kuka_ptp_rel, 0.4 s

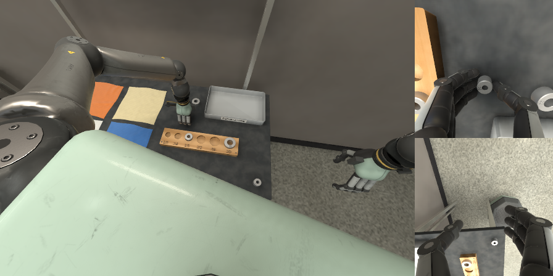R joints 115 67 -129 121 -72 0 -53, 416 -361 193, -1 0 -100, -97 -24 1, 77, tips 0 -48 145, 23 46 147, 0 47 147, -23 46 147. L joints 75 48 -107 88 -62 -10 -37, 504 315 19, 0 0 -100, 97 23 0, 26, tips 0 25 145, 23 -18 146, 0 -19 147, -23 -19 146. Torso joints 880. Base. Camera 113 24 735, 41 17 -90, 39 -92 0

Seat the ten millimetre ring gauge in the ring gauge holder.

R: GRIP(76.7)
L: GRIP(29.0)
L: SET_index({index_x 0.0, index_y 4.6, index_z 0.0})
L: SET_middle({middle_x 0.0, middle_y -2.0, middle_z 0.1})
L: SET_ring({ring_x 0.0, ring_y 4.6, ring_z 0.0})
